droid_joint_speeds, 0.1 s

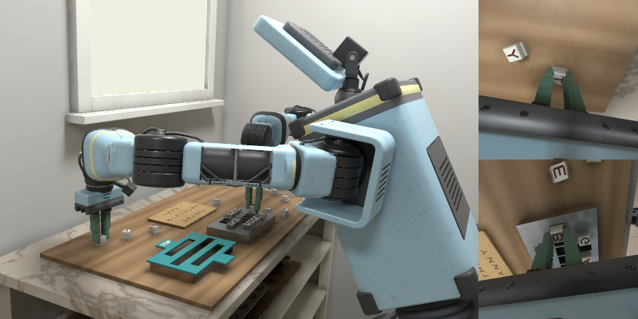R joints 120 21 -93 118 91 -88 2, 384 -38 62, -1 -1 -100, -100 -8 1, 17. L joints 123 44 -104 74 96 -81 26, 608 343 37, 0 -1 -100, 5 100 -1, 17. Torso joints 385. Base. Camera -176 1075 471, 47 -85 -21, -87 -49 5

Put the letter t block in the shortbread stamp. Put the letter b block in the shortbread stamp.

[-0.06, 0.00, -0.05, 0.01, -0.08, 0.04, 0.01, 0.89, 0.00, 0.00, 0.00, 0.00, 0.00, 0.00, 0.00, 0.89, 0.000, 0.000, 0.000, 0.00]
